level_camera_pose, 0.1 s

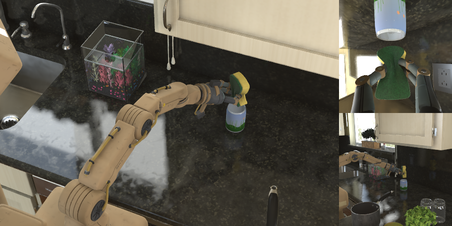R 177 1168 1237, 77 42 48, -53 0 85, 15, tips 0 -18 120, 10 11 122, -10 12 122. Camera 2223, -1 71 70, 100 2 0
R544792559577542548447500585015t500500500i500500500m500500500

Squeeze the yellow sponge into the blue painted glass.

R544792559577542548447500585000t500523489i500481491m500481491
